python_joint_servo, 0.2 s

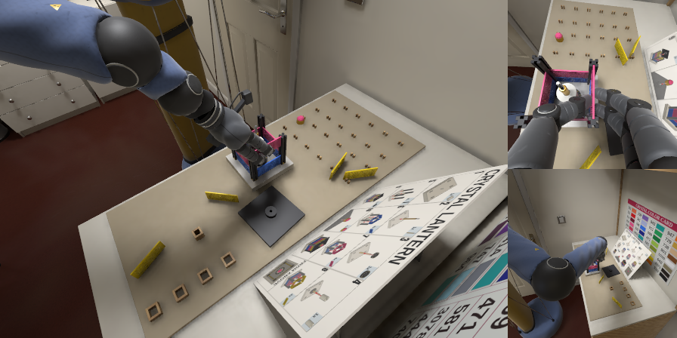R joints 72 71 -94 111 -43 2 145, 688 -355 1014, 24 48 -85, 93 -36 6, 0, tips 0 -10 176, 15 10 177, -15 10 178. Torso joints 928. Base. Camera 952 -676 1472, -41 45 -79, 80 60 -7
arm.servo_j([1.251, 1.247, -1.649, 1.929, -0.744, 0.036, 2.524])
arm.gripper.move(0.000)
arm.move_thumb(0.000, -0.010, 0.176)
arm.move_index(0.015, 0.010, 0.177)
arm.move_middle(-0.015, 0.010, 0.178)
torso.move(0.928)
base.move(0.000, 0.000, 0.000)

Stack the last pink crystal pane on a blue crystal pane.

arm.servo_j([1.216, 1.234, -1.658, 1.906, -0.708, 0.025, 2.500])
arm.move_thumb(0.000, 0.012, 0.165)
arm.move_index(0.015, -0.006, 0.170)
arm.move_middle(-0.015, -0.007, 0.170)
